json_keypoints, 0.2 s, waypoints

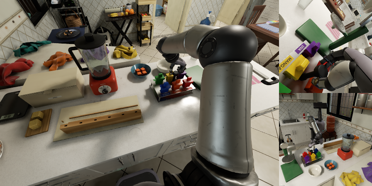R 545 -361 148, -1 -1 -100, -7 -100 2, 35, tips 14 15 105, 20 62 106, 5 62 105, -9 35 49. Base. Head -16 50. Camera 126 -23 563, 61 -18 -77, -28 -96 0
{"arm": {"points": [545.7, -358.9, 267.7, 546.3, -333.3, 147.3, 542.7, -388.0, 148.2], "thumb": [13.7, 14.8, 104.5], "index": [20.4, 61.9, 105.7], "middle": [4.6, 62.3, 105.4], "ring": [-8.6, 35.5, 49.3]}, "base": [0.0, 0.0, 0.000], "head": [-0.283, 0.880]}

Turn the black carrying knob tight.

{"arm": {"points": [545.0, -358.1, 268.7, 530.8, -336.5, 148.4, 556.9, -383.9, 149.0], "thumb": [12.7, 15.3, 104.5], "index": [20.4, 62.6, 105.7], "middle": [5.6, 62.4, 105.4], "ring": [-8.6, 34.5, 53.3]}, "base": [0.1, 0.1, 0.000]}
